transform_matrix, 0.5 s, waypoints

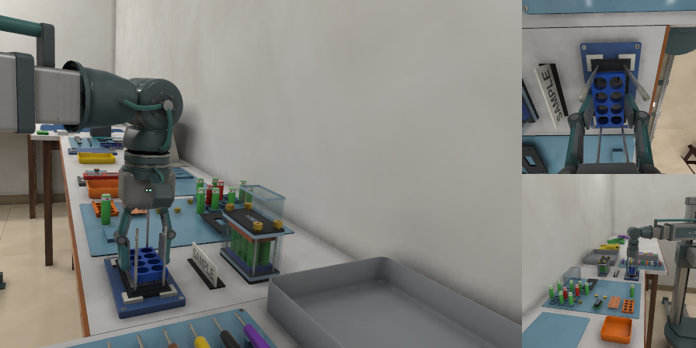R 213 -499 844, 0 0 -100, -2 100 0, 45. Base. Camera -307 -379 1086, 84 -50 -19, -50 -86 9
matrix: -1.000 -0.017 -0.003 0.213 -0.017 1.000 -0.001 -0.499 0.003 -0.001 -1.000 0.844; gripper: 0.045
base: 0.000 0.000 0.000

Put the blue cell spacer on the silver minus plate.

matrix: -1.000 0.001 -0.003 0.214 0.001 1.000 -0.001 -0.495 0.003 -0.001 -1.000 0.836; gripper: 0.040
base: -0.001 0.000 0.000
